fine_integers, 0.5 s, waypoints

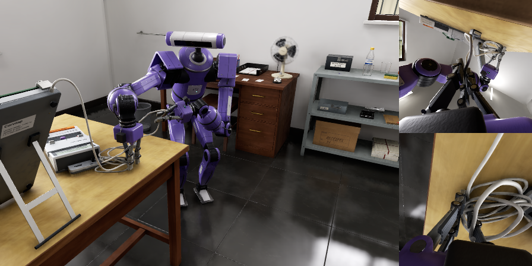R 731 -447 786, 0 0 -100, -61 -79 0, 10. L 485 -288 873, 31 -95 -5, 79 29 -53, 0. Camera 1815 -474 1376, -88 26 -40, 28 96 1
73099,-44679,78578,-29729,10127,-41,1037,48500,-28758,87350,6126,17100,-13559,0

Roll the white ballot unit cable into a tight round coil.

73159,-44374,82459,-29673,10260,-90,567,48500,-28793,87398,6123,17096,-13556,0
